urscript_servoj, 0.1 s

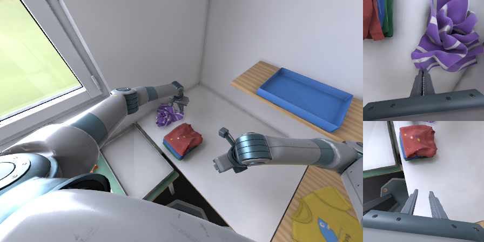R joints 63 29 -86 144 56 -102 68, 372 -79 1024, 17 9 -98, 65 -76 4, 37. L joints 63 23 -84 49 67 -55 -156, 799 243 831, 27 -4 -96, 13 99 -1, 4. Torso joints 875. Base. Head 18 52. Camera 128 23 1593, 58 19 -79, 31 -95 0
servoj([1.0983, 0.5115, -1.5068, 2.5206, 0.9848, -1.7731, 1.1895]) # right
rq_move(181) # right
servoj([1.0960, 0.3930, -1.4721, 0.8577, 1.1724, -0.9615, -2.7213]) # left
rq_move(248) # left
set_torso([0.875])
set_base([0.000, 0.000, 0.0000])
set_head([0.3151, 0.9093])

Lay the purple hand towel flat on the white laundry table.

servoj([1.1260, 0.4225, -1.4704, 0.9257, 1.1695, -1.0197, -2.6825]) # left
rq_move(255) # left
set_base([0.000, 0.000, 0.0004])
